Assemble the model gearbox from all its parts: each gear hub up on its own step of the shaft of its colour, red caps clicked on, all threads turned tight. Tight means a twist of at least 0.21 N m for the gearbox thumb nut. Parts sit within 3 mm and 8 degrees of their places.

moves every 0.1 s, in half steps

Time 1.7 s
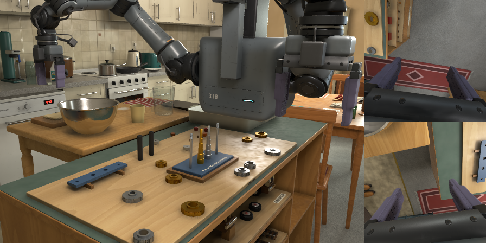C514 R391545528500600500581500442094e443470583 L554536382500600500581500442094e565469458

hold
B500501498
B499504493
B497508487
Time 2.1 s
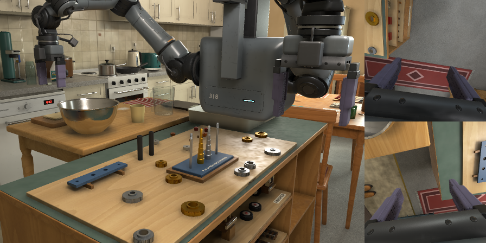C514 R392545530500600500580500440094e444470584 L552536382500600500580500440094e564469458

B496512480
B495516473
B494520466
B493523460
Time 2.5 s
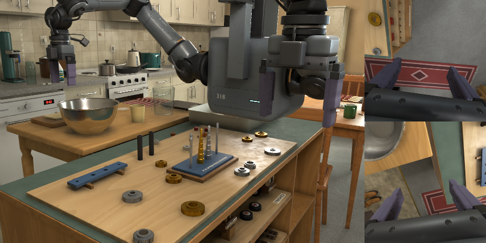C514 R399545542500600500575500433094e454470591 L545536380500600500575500433094e564469455

B492526454
B491530449
B490533444
B490536439
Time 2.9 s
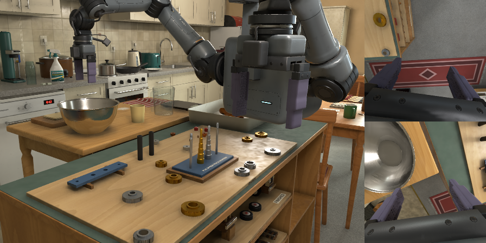C514 R411545560500600500565500424094e475470602 L533536379500600500564500424094e562469450

B489538435
B489541431
B489543427
B488544424
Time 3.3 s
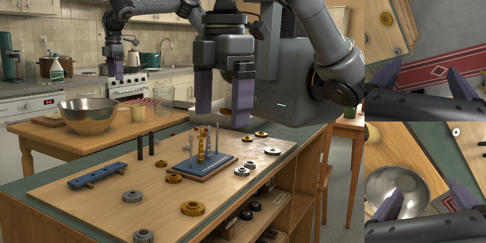C514 R438545586500600500544500410094e506470610 L513536381500600500544500410094e559469444

B487546422
B487547420
B488548419
B488549418
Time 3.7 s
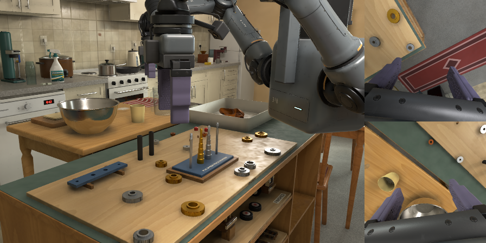C514 R472545606500600500521500402094e543470612 L494536388500600500521500402094e554469438

B487549417
B487548417
B488547419
B488547421
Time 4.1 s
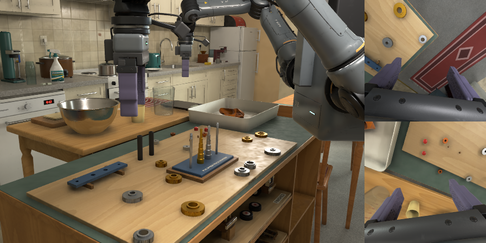C514 R510545616500600500495500400094e581470605 L476536401500600500495500400094e547469433

B488546422
B488545424
B488543428
B489540432
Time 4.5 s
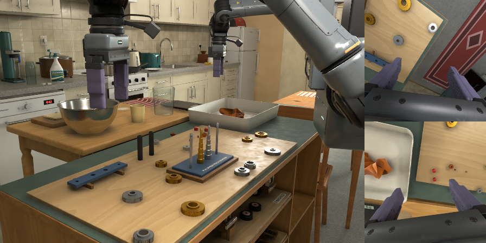C514 R542545617500600500475500403094e612470589 L464536413500600500475500403094e539469430

B490537435
B490535439
B490533445
B491529450
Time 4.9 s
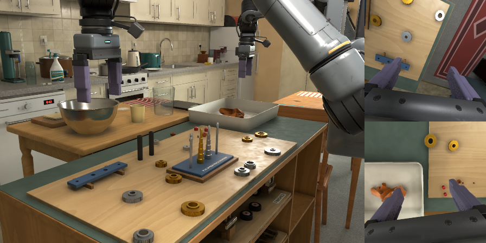C514 R574545612500600500455500411094e635470571 L456536428500600500455500411094e533469429

B492526456
B493522461
B495519468
B496515474
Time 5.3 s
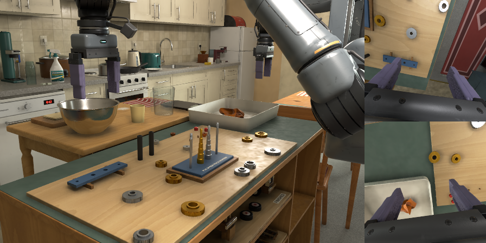C514 R590545606500600500445500416094e647470558 L452536437500600500445500416094e529469430

B496511480
B497507487
B499504494
hold
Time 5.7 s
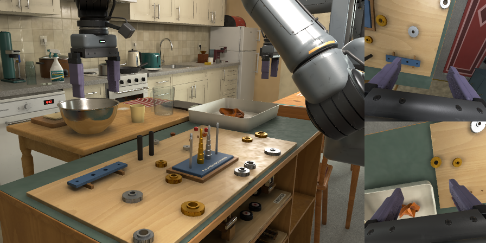C514 R595545604500600500443500418094e651470553 L451536440500600500443500418094e527469430

hold
hold
hold
hold
hold
